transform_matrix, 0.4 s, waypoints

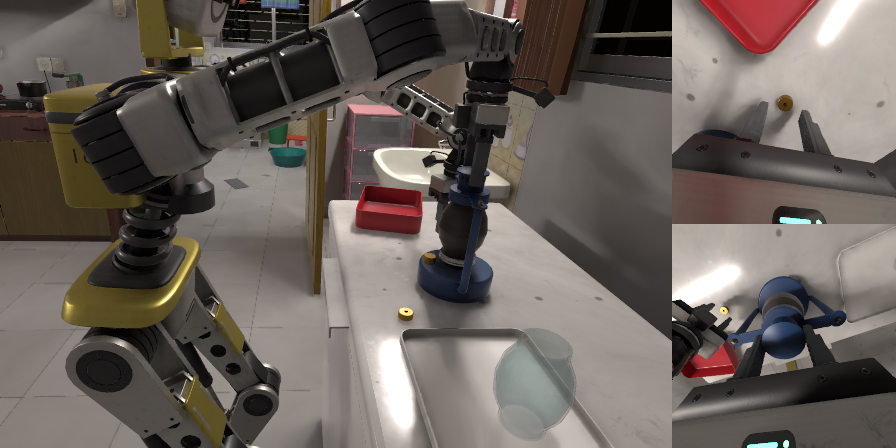R 520 -7 219, 0 0 -100, -15 -99 0, 53. L 563 167 44, 1 0 -100, 94 35 0, 44. Base. Camera 239 -681 412, 7 92 -40, 100 -6 5
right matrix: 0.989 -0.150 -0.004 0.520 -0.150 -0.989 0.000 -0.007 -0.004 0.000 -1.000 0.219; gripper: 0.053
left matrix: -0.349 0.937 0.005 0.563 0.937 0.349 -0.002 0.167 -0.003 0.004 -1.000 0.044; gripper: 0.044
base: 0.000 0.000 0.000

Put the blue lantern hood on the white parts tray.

right matrix: 0.978 -0.206 -0.005 0.517 -0.206 -0.978 0.000 -0.025 -0.005 0.001 -1.000 0.263; gripper: 0.047
left matrix: -0.349 0.937 0.005 0.563 0.937 0.349 -0.002 0.167 -0.003 0.004 -1.000 0.045
